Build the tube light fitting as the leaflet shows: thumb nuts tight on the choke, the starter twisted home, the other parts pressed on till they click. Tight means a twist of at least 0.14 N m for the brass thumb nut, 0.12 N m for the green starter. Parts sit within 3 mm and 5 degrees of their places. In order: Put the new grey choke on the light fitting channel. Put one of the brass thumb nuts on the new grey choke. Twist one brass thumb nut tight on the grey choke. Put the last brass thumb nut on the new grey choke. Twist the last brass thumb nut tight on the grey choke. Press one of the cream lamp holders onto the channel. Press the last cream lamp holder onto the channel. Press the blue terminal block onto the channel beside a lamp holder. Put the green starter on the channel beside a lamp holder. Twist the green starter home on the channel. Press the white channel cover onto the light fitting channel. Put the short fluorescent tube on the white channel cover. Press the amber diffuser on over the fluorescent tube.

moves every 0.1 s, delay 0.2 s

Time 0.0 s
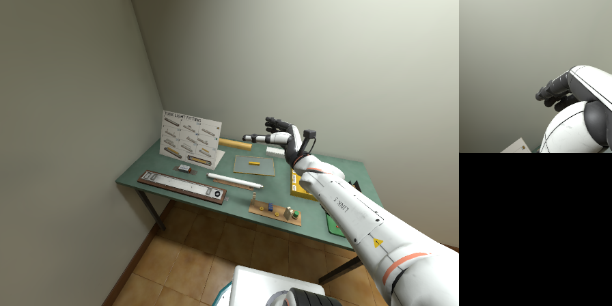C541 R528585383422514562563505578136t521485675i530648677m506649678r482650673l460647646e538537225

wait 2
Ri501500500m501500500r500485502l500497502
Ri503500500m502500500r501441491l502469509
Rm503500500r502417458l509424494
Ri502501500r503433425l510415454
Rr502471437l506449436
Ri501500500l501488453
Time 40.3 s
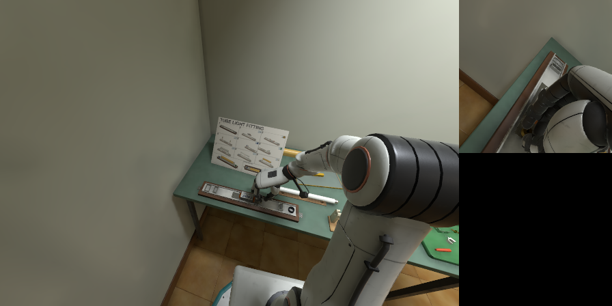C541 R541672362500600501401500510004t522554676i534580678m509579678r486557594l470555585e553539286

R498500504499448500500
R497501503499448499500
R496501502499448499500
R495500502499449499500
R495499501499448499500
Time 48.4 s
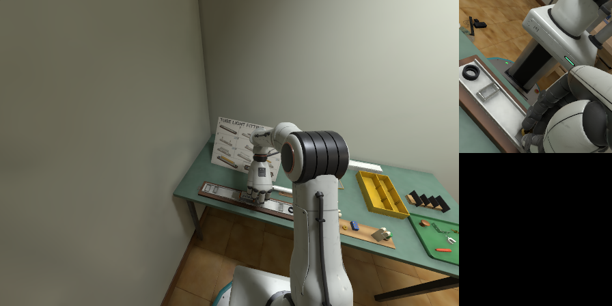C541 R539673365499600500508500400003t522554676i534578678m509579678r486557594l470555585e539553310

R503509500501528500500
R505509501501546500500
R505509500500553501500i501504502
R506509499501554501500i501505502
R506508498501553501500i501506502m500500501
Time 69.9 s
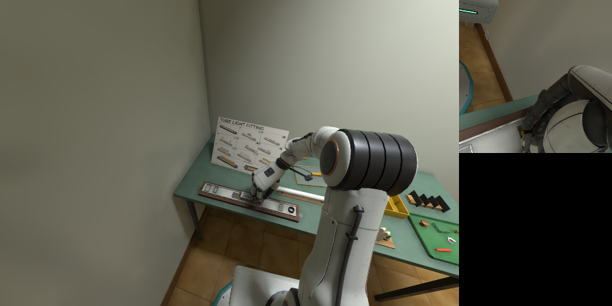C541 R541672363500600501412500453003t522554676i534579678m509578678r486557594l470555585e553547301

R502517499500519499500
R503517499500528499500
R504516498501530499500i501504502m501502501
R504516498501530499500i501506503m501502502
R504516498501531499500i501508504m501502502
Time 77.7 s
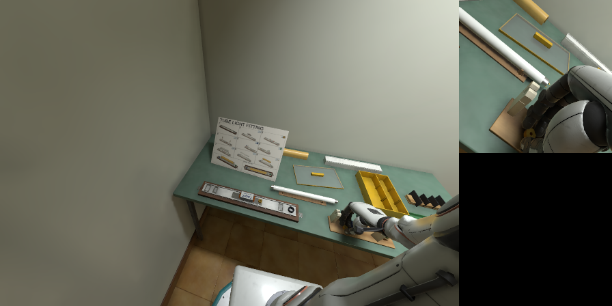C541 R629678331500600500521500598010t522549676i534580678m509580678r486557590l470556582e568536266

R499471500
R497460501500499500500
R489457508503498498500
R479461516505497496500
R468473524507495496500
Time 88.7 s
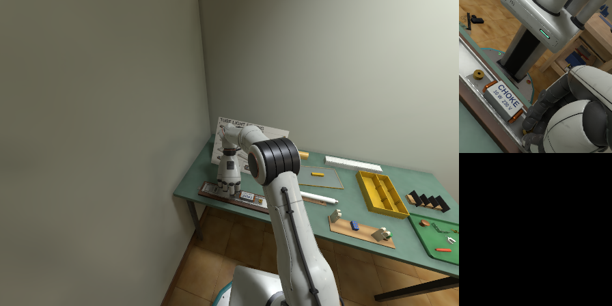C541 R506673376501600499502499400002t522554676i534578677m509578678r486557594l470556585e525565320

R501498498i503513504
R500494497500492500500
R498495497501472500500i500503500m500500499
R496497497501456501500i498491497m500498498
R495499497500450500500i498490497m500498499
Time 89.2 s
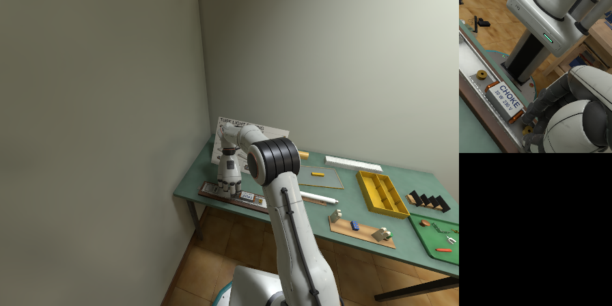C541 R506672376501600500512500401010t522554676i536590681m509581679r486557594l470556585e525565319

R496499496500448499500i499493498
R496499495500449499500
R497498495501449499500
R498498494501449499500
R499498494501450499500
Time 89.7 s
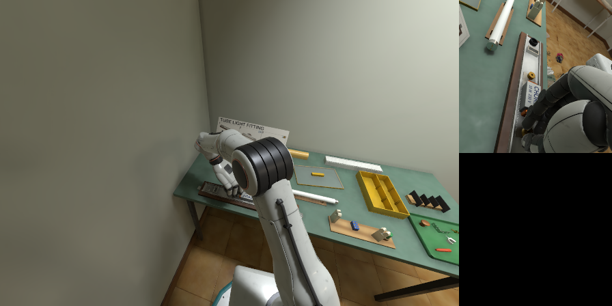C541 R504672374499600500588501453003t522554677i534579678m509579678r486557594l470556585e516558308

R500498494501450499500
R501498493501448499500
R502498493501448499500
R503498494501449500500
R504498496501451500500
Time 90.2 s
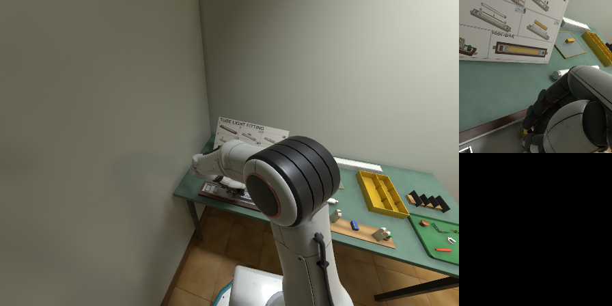C541 R504672372500600500588500547003t522554677i534579678m509579678r486557594l470556585e520543289

R504498496501453500500
R504498496501454501500
R505499497501457501500
R504505498501473501500
R502511498501493501500
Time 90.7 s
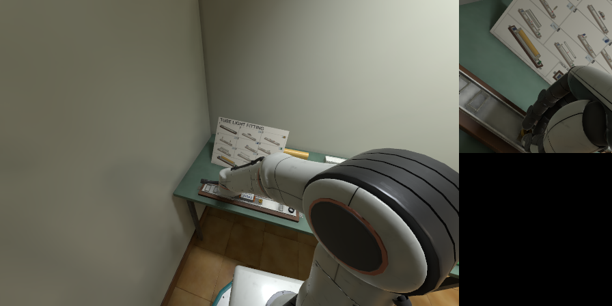C541 R505672371501600499509500600003t522554677i534579678m509579678r486557594l470556585e536534271

R499509500501516501500
R498508499500535501500i500502501
R497507499499545500500m500502501
R496507499498549500500i500505502
R496507500498551500500m501503502
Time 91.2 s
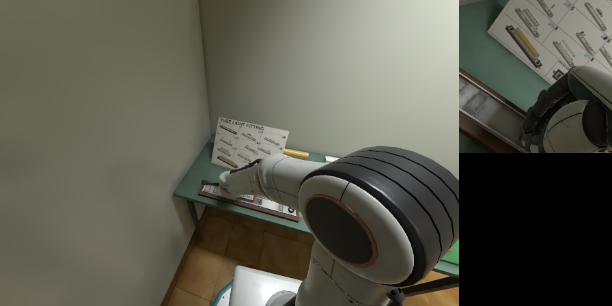C541 R505674372499600502534498594000t522554677i533575676m509577677r486557594l470556585e534535274

R497507501497551500500i501506503m501503502
R497507502497551500500i502506503
R498508503497552500500i502507503m500503502
R499508503498551501500
R500508504498552502500i502508502m500502501
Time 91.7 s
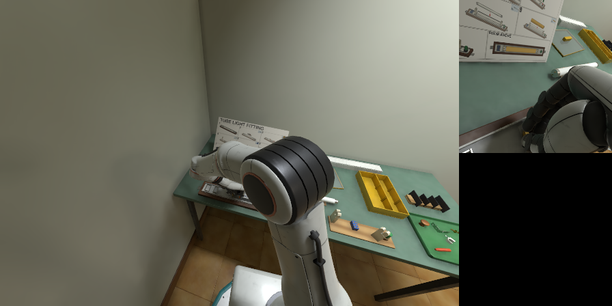C541 R503673373501600502597499525002t522554676i533576678m509579678r486557594l470556585e519544290

R502508504498551502500
R503508503499550502500i502508502m500501501
R503508503500551502500
R504508503500551502500i503508502
R505508502499551503500i503508502m500500501
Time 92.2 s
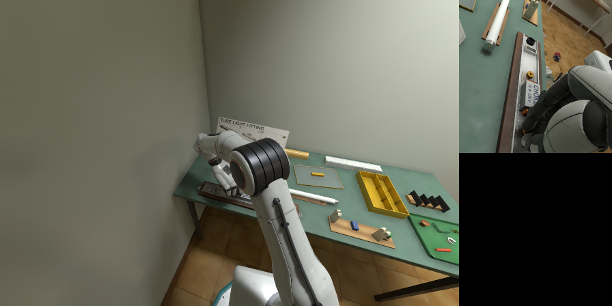C541 R504673375502600501575499433003t522554676i533577678m509580678r486557594l470556585e515559310

R505508501500550503500
R504508501500538502500
R502508500501515502500i502509503
Rm499500501
Rm499499501
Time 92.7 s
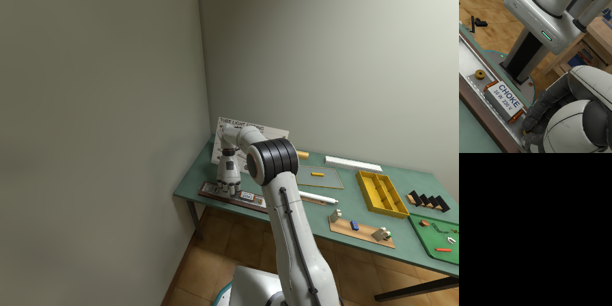C541 R505673376502600499502499400003t522554676i534578677m509580678r486557594l470556585e524566320

R500508500500500501500
R501504500
R501497500
R499494499501486501500
R497495498501465501500i499497499
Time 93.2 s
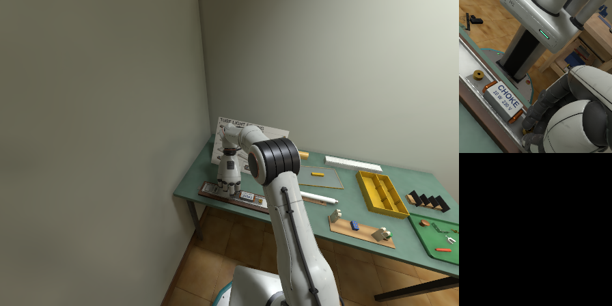C541 R506673376501600499501499400005t522554676i535582679m508579679r486557594l470556585e525566320

R495497497501453500500i498493498m500500499
R495498496501449499500
R496498496501449499500
R497499495500449499500
R497499494500449499500i500499500
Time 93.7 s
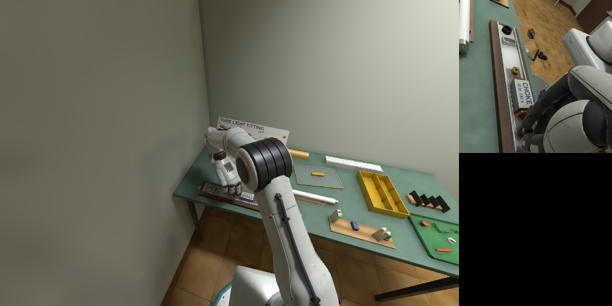C541 R504672375499600500568501426003t522554676i534580678m508579678r486557594l470556585e518562313

R498498494501450499500
R500498494501449499500
R501498493501450499500
R501498493501450499500
R502498494501449500500
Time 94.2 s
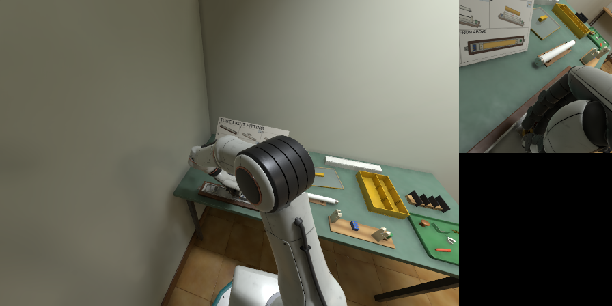C541 R504672373500600500599500515003t522554677i534578678m508579678r486557594l470556585e517548296

R503498495501449500500
R504498495501451500500
R504498496501453500500
R505498497501455501500
R505501497501461501500
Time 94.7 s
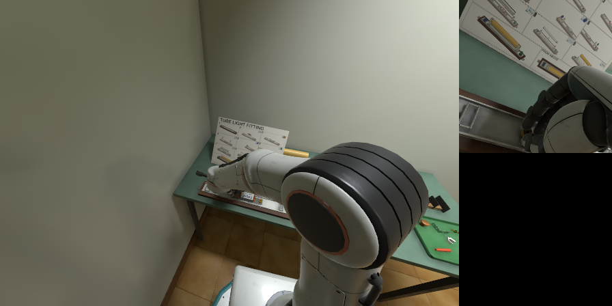C541 R505672371501600499544500590003t522554677i534578678m508579678r486557594l470556585e530536277

R504507498501479501500
R501510499501500501500
R499509499501522501500
R497508499500538501500i501503501m501500500
R496508499499547500500i501505501
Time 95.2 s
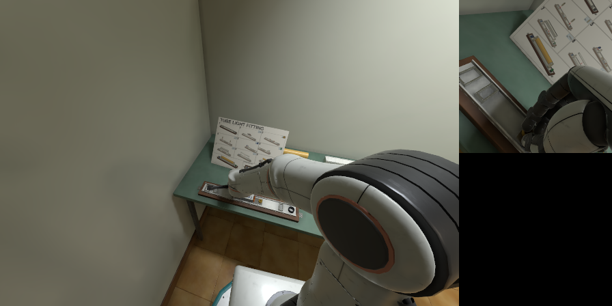C541 R505674371500600501508499600001t522554676i533575677m508578677r486557594l470556585e536535272

R496507500498550500500i501506502m501501501
R496507501497551500500i501508502
R496507502497550500500i501508503m500501502
R496507503498551501500i502509503
R497507504498551501500m500501502
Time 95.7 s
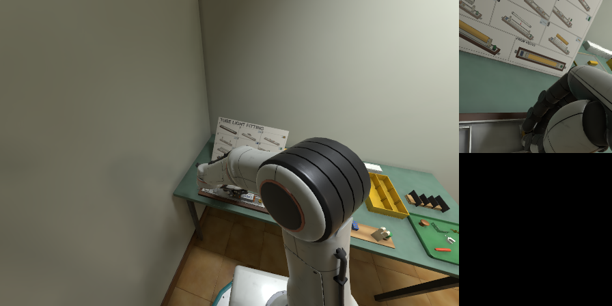C541 R504674372500600502584499555001t522554676i533575676m509578677r486557594l470556585e524540283

R499508504498550501500i502508503
R500508505499552502500
R501508505499551502500i502507502m500501501
R503509504499550502500
R504509504500551502500
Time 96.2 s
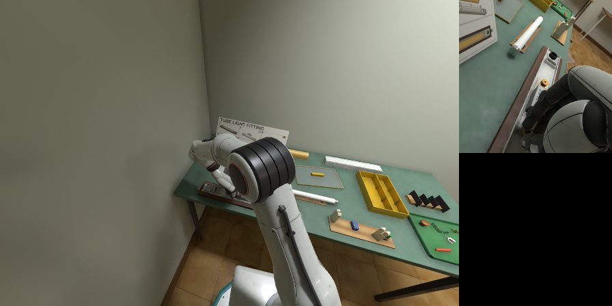C541 R504673375502600501588498453003t522554676i533578678m509579678r486557594l470556585e514557308

R504508503500550503500i502507502
R505508503500551503500
R505508502501549502500i503506502
R504502501501531502500m500499501
R503495501501509502500i502506503
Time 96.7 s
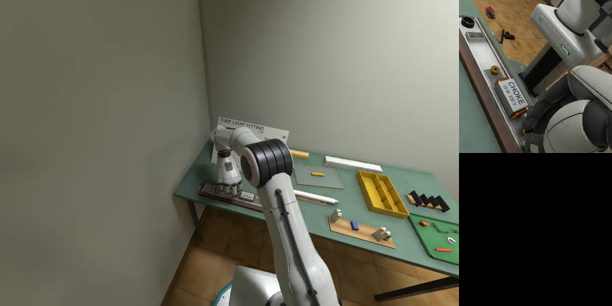C541 R505673376502600499512499401003t522554676i534579678m509580678r486557594l470556585e523566320

R499494499501482502500i500500501
R496495498501461501500i498495498
R495498497500451500500i498495498m500500499
R496499496500449499500i499497499
R496499495501449499500
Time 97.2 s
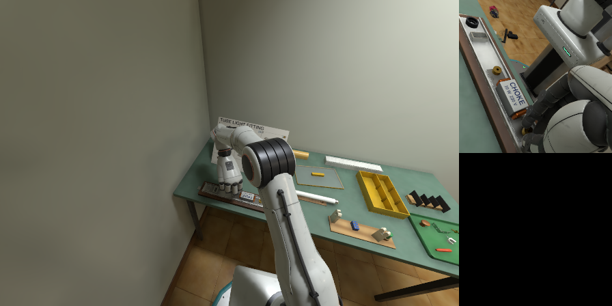C541 R505672376500600500540500408004t522554676i534580679m509579679r486557594l470556585e521564317

R497498494501449499500
R498498494500448499500
R498498494500449499500
R499498494501450499500
R501498494501450499500
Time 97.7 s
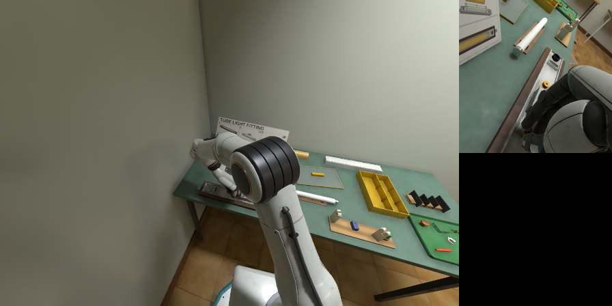C541 R504672374500600500600500492003t522554676i534579678m509579678r486557594l470556585e516550298

R502498494501449500500
R503498494501450500500
R504498494501451500500
R504499495501451500500
R504499496501453501500
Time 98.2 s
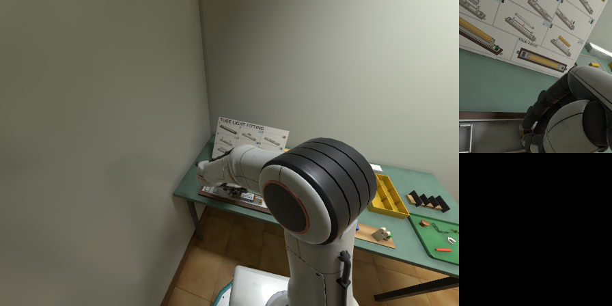C541 R504672372500600499570500571003t522554676i534579678m509579678r486557594l470556585e525539282

R505498497501455501500
R505502498501467501500
R503509498501484501500
R500510500501506501500
R498509499500529501500i500502500
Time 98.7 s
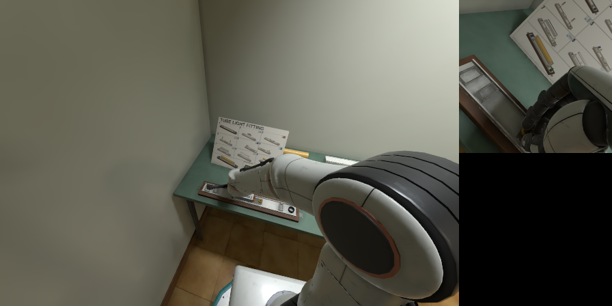C541 R506673371500600500501500600003t522554676i534578678m509579678r486557594l470556585e537534271

R497508499499542500500
R497508499498547500500i501505502
R497507500498551500500i501506502
R496507501498552500500i501507502
R496508502498552500500
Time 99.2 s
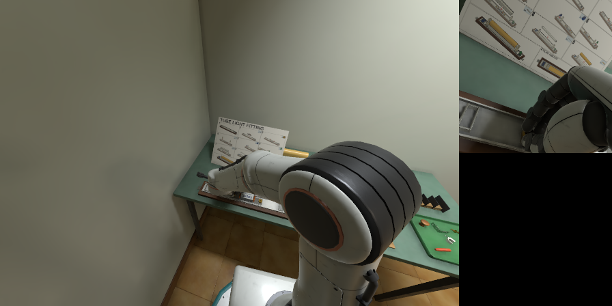C541 R504674372499600502561499580001t522554676i533575677m509578677r486557594l470556585e529537278

R497508503498551501500i502507503m500502502
R498507503498551501500i502507503
R499508504498550502500i502508503
R501508505499551502500
R502509504499550502500
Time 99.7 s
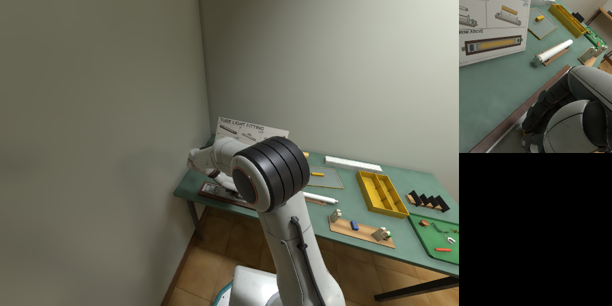C541 R503673374502600501600498493003t522554676i533577678m509580678r486557594l470556585e516549297

R503509504499550502500i502507502m501499501
R504509504500552502500
R505509503500551502500
R506509502501550503500
R505508502501544502500
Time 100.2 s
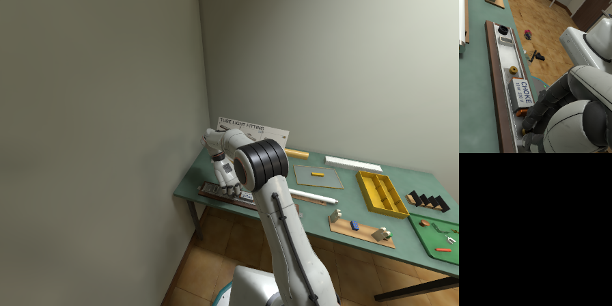C541 R504673376503600500550499414003t522554676i534579678m510579678r486557594l470556585e517563315

R504508502500525502500
Rm499499500
Ri502506502
R501508500502500501500
hold
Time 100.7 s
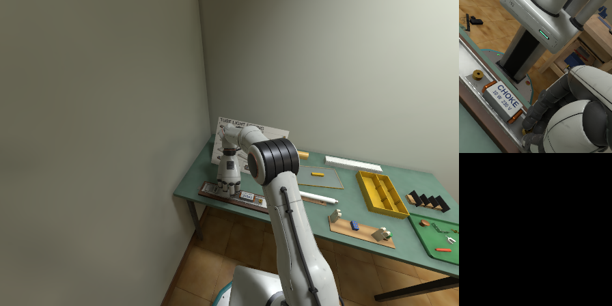C541 R505673376501600498502498400003t522554676i534579678m509579678r486557594l470556585e525566321

hold
R502501500i501505502
R501495500501496500500
R500495499501478500500i501504501
R496495498501459501500i499497499m500501500
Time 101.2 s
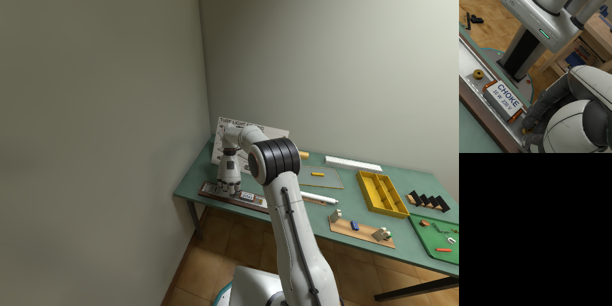C541 R506673376501600499502499400005t522554676i535582680m509578678r486557594l470556585e525565320

R494498496500451500500i499495498
R496499496500449499500
R497499496501449499500
R497498495501450499500
R498498494501450498500
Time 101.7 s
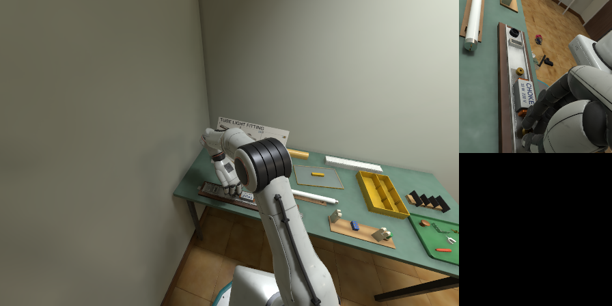C541 R504672375499600500574501433003t522554676i534579678m509579678r486557594l470556585e517561313

R499498493501448499500
R500498493501448499500
R501498494501450499500
R501498494501451499500
R502498494501451500500
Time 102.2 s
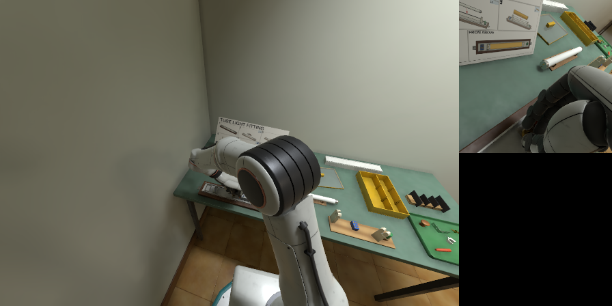C541 R504672373500600500594500533003t522554676i534579678m509579678r486557594l470556585e520544290

R504499495501451500500
R505499496501451500500
R505498496501453501500
R505498497501456501500
R504503498501469501500
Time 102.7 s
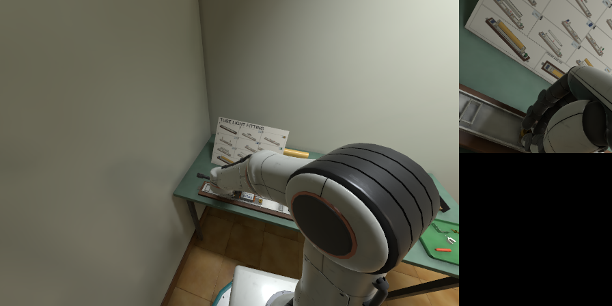C541 R505672371501600499529500596003t522554676i534579678m509579678r486557594l470556585e534535273

R502510498501487501500
R500509500501509501500
R499508499500530501500
R497508499499543500500
R497507500498549500500i500504502
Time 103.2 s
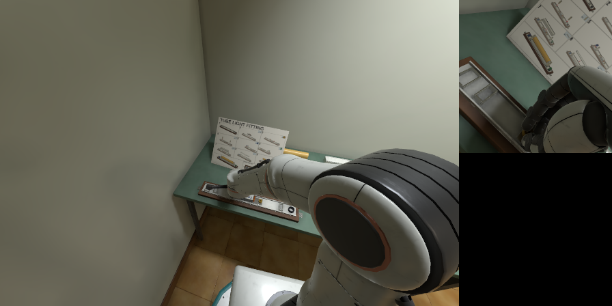C541 R505674372499600501521499598001t522554676i533576677m509578677r486557594l470556585e534535273

R496507500498550500500m501502501
R496507501498550500500i501506502
R497508502498551500500
R498508503498551501500i502507502m500502501
R498508503498550501500i502507503m500502502
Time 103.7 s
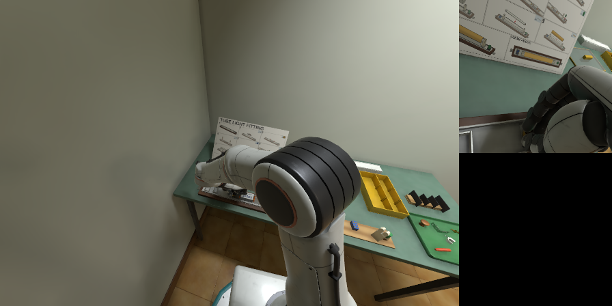C541 R504674373500600502588499548001t522554676i533575677m509578677r486557594l470556585e523541285

R499508504498551501500i502507503m500501502
R501508504498550502500i502507503
R502509504499551502500i502507502
R503509504500552502500i502507502m500499501
R504509503500552503500i502507502
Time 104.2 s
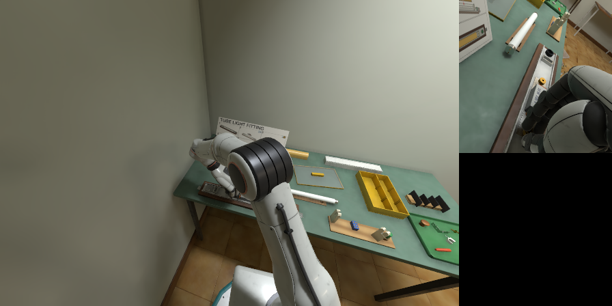C541 R504673375502600501589498455003t522554676i533577678m509580678r486557594l470556585e514556305

R505509503500551503500i502507502
R505509502500551502500m499498500
R504506501501543502500
R503499501501523502500
R501495500501498502500
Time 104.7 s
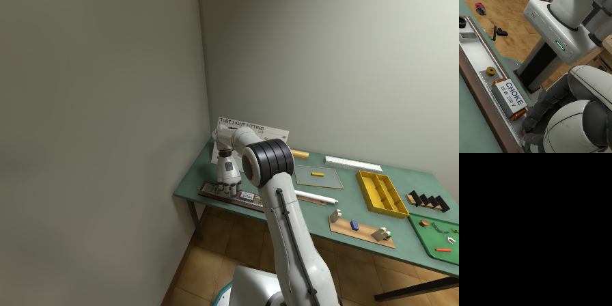C541 R505673376502600499513499401003t522554676i534578678m509579678r486557594l470556585e522566319

R498494498501473502500i500499499
R495496497501456501500i499495498
R495498496500449500500i499495498
R496498496500450499500
R497498496501449499500m500501500
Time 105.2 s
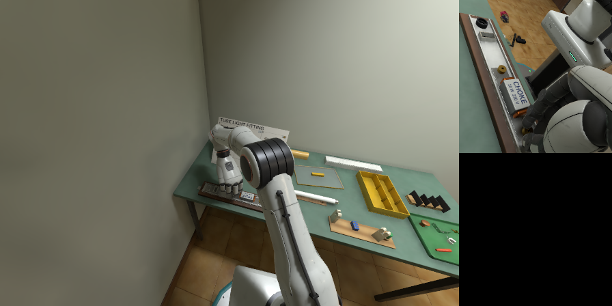C541 R505672376500600500547500412004t522554676i534581678m509578678r486557594l470556585e520564317

R498498495501449499500
R498498494501449499500
R499498494501449499500
R500498493501449499500
R502498494501450499500
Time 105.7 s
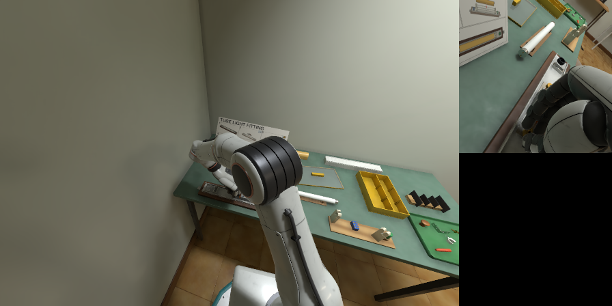C541 R503672374499600500600501491003t522554676i534579678m509579678r486557594l470556585e516552301

R502498494501450499500
R503498494501451500500
R504498495502452500500
R505499496502452501500
R505499497501454501500
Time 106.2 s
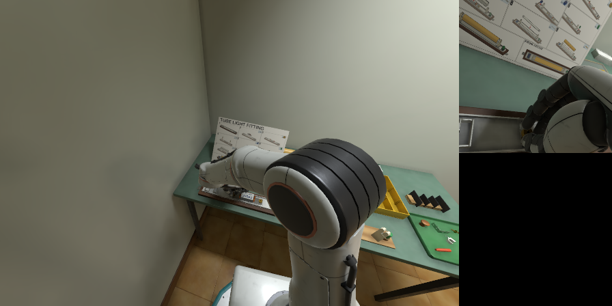C541 R504672372500600499565500576003t522554676i534579678m509579678r486557594l470556585e526539281

R505499498501458501500
R504504498501473501500
R502510498501492501500
R499508500501516501500
R498508499499535500500
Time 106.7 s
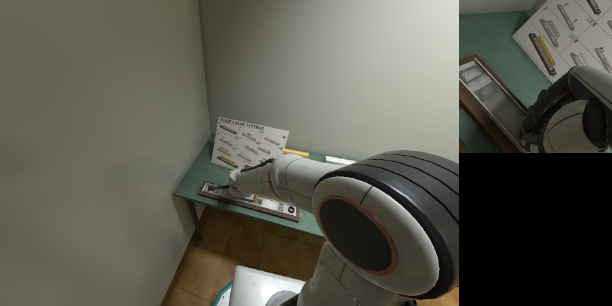C541 R505674371500600500501500600002t522554676i534578677m508578678r486557594l470556585e537534271

R497507500499545500500i500503502m501502501
R496507500499550500500i500504502
R496507500498552500500i501505502
R497507501497551500500i501507503m501503502
R498508502498550500500
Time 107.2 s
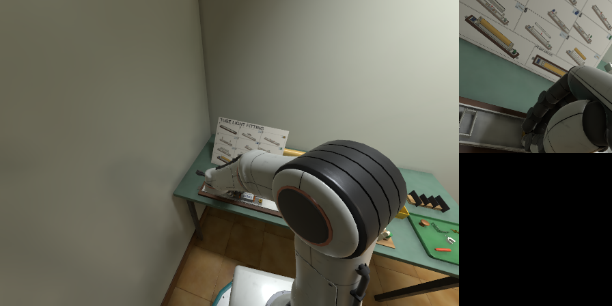C541 R504674372500600502568498574001t522554677i533575677m509578677r486557594l470556585e528537279

R498508503498550501500i501507503m500502502
R499508504498551501500i502508502
R500508504498552502500i502508502
R501509504499552502500
R503509504499552502500i502507502
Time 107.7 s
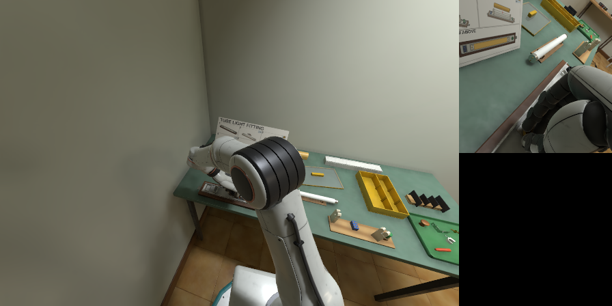C541 R503673374502600502599498487002t522554676i533577678m509579678r486557594l470556585e515550298

R503509503499550502500
R504509503500551503500
R505509502500551503500i503507502
R505509501500551502500m499499500
R504509501500538502500
